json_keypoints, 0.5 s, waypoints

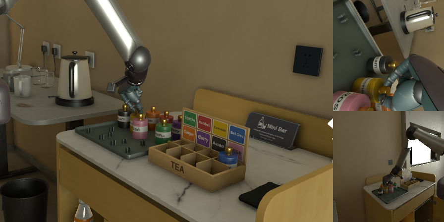R 635 142 80, 50 0 -87, -1 100 0, 6, tips 15 30 125, 16 59 126, 7 44 67, -10 40 60, -20 38 54. Base. Camera -142 -871 417, 65 72 -25, 75 -66 5
{"arm": {"points": [575.2, 142.0, 184.2, 635.3, 128.6, 80.3, 635.1, 155.0, 80.2], "thumb": [15.2, 30.0, 124.5], "index": [15.8, 58.8, 125.7], "middle": [6.6, 44.1, 67.1], "ring": [-9.5, 39.8, 59.9], "little": [-20.4, 38.0, 54.4]}, "base": [0.0, 0.0, 0.000]}

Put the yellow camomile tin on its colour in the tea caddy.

{"arm": {"points": [569.5, 120.3, 284.2, 629.6, 110.2, 180.3, 629.5, 130.2, 180.2], "thumb": [16.2, 36.6, 123.1], "index": [16.7, 52.5, 123.8], "middle": [6.5, 44.0, 66.9], "ring": [-9.7, 40.1, 59.7], "little": [-19.8, 38.6, 55.0]}, "base": [-0.8, 0.4, 0.000]}
